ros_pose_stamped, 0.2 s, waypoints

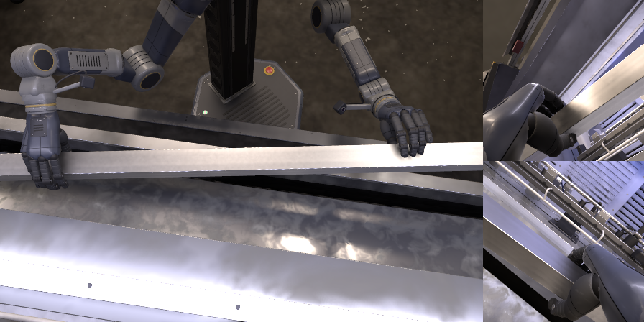R 248 -711 1096, 34 -17 -92, 77 -52 38, 53, tips 16 13 124, 21 81 125, 4 81 125, -12 82 122, -27 89 109. L 665 -124 1158, 86 -50 1, 4 4 -100, 30, tips 15 -21 124, 21 -65 124, 4 -66 124, -12 -66 122, -27 -88 110. Camera 722 -597 1988, -28 22 -94, 60 80 1
right_pose: {position: {x: 0.2485, y: -0.7112, z: 1.0955}, orientation: {x: 0.864, y: 0.464, z: 0.112, w: 0.159}}
right_gripper: {position: 0.0529}
right_thumb: {thumb_x: 0.0155, thumb_y: 0.0134, thumb_z: 0.1241}
right_index: {index_x: 0.0210, index_y: 0.0811, index_z: 0.1253}
right_middle: {middle_x: 0.0037, middle_y: 0.0815, middle_z: 0.1255}
right_ring: {ring_x: -0.0122, ring_y: 0.0816, ring_z: 0.1217}
right_little: {little_x: -0.0269, little_y: 0.0893, little_z: 0.1091}
left_pose: {position: {x: 0.6653, y: -0.1245, z: 1.1578}, orientation: {x: -0.333, y: 0.620, z: -0.606, w: 0.371}}
left_gripper: {position: 0.0302}
left_thumb: {thumb_x: 0.0152, thumb_y: -0.0207, thumb_z: 0.1245}
left_index: {index_x: 0.0209, index_y: -0.0653, index_z: 0.1242}
left_middle: {middle_x: 0.0040, middle_y: -0.0664, middle_z: 0.1242}
left_ring: {ring_x: -0.0124, ring_y: -0.0661, ring_z: 0.1221}
left_little: {little_x: -0.0275, little_y: -0.0876, little_z: 0.1097}

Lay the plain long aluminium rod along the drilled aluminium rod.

right_pose: {position: {x: 0.2464, y: -0.7105, z: 1.0940}, orientation: {x: 0.866, y: 0.461, z: 0.115, w: 0.157}}
right_gripper: {position: 0.0452}
right_thumb: {thumb_x: 0.0149, thumb_y: 0.0174, thumb_z: 0.1241}
right_index: {index_x: 0.0210, index_y: 0.0762, index_z: 0.1253}
right_middle: {middle_x: 0.0037, middle_y: 0.0765, middle_z: 0.1255}
right_ring: {ring_x: -0.0122, ring_y: 0.0767, ring_z: 0.1217}
right_little: {little_x: -0.0278, little_y: 0.0900, little_z: 0.1085}
left_pose: {position: {x: 0.6642, y: -0.1245, z: 1.1635}, orientation: {x: -0.331, y: 0.616, z: -0.610, w: 0.373}}
left_gripper: {position: 0.0151}
left_thumb: {thumb_x: 0.0200, thumb_y: -0.0646, thumb_z: 0.1055}
left_index: {index_x: 0.0201, index_y: -0.0501, index_z: 0.1187}
left_middle: {middle_x: 0.0044, middle_y: -0.0619, middle_z: 0.1223}
left_ring: {ring_x: -0.0123, ring_y: -0.0622, ring_z: 0.1211}
left_little: {little_x: -0.0276, little_y: -0.0886, little_z: 0.1097}
